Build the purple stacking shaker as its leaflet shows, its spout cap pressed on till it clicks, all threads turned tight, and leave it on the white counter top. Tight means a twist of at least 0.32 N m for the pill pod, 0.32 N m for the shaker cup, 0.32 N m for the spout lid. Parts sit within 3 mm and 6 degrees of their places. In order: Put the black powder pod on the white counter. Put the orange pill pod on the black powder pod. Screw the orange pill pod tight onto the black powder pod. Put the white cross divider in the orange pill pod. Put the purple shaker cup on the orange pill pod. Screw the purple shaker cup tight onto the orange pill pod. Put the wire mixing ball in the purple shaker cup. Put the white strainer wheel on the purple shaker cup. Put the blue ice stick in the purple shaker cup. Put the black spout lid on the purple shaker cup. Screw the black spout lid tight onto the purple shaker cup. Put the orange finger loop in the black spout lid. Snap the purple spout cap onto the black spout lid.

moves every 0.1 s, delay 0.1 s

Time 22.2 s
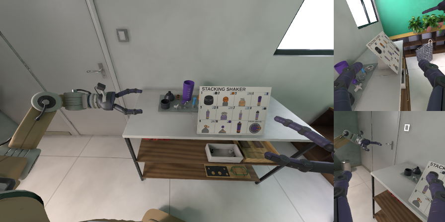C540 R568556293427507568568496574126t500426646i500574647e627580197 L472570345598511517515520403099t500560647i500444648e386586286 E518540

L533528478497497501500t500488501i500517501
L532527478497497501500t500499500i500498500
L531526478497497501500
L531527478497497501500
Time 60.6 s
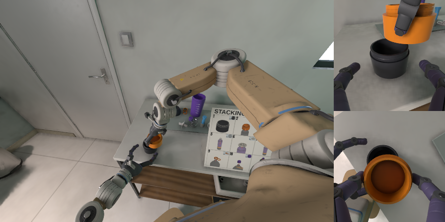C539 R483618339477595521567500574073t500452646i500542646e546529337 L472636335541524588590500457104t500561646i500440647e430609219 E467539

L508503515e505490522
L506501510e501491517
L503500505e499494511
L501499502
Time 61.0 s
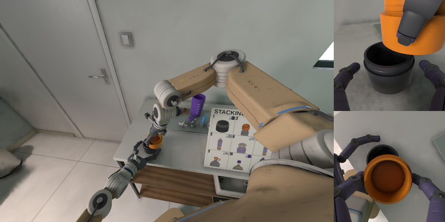C539 R483619339477595521567500574073t500452646i500542646e546529337 L475638340541524588590500457104t500561646i500440647e432605225 E467539

hold
hold
Lt500499500
Lt500488500i500511500
hold
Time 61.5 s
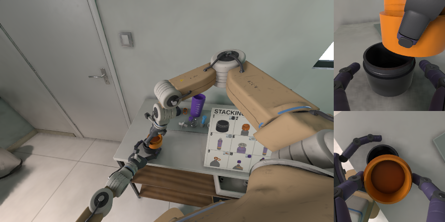C539 R483619339477595521567500574073t500452646i500542646e546529337 L475638340541524588591500457103t500560646i500440647e431605226 E467539

Lt500491500i500511500
Lt500495500i500511500
Li500510500
Lt500495500i500504500
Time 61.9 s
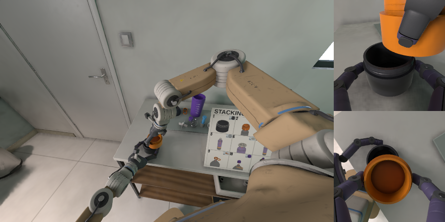C539 R483619339477595521567500574073t500452646i500542646e546529337 L475638340541524588591500458077t500548646i500454647e431605226 E467539

Lt500499500i500507499
Lt500489500i500522497
Lt500479498i500537492
Lt500475497i500536491
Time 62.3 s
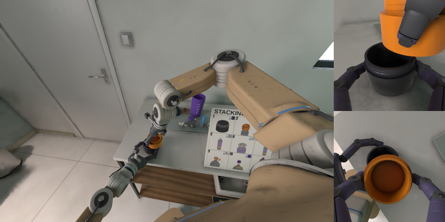C539 R483619339477595521567500574073t500452646i500542646e546529337 L475638340541524588591500458073t500548646i500458646e431605226 E467539

Lt500470495i500539489
Lt500471495i500537490
Lt500474496i500536491
Ri500464491 Lt500475497i500535492
Lt500477497i500534492
R497498499
R492499501 Li500533492
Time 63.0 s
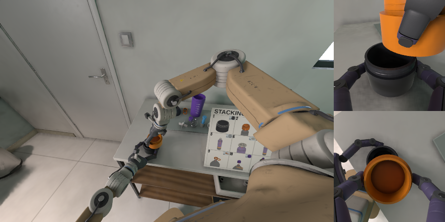C539 R483619339477595521567500574073t500452646i500542646e545529337 L475638340541524588591500458072t500547646i500458647e431605226 E467539

R487500502
R483501503
R486503502499500500500
R492506500
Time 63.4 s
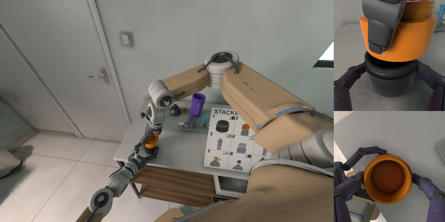C539 R477620341477595520567501574073t500452646i500542646e540530336 L475638340541524588591500458072t500547646i500458647e432605226 E467539

R498506499
R500506499
R500505499
R499504498
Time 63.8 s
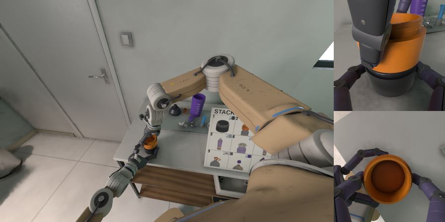C539 R476623341477595520567501574073t500452646i500542646e539532336 L475638340541524588591500458072t500547646i500458646e432605226 E467539

R500503498
R500502499
hold
hold
Rt500518499i500474496
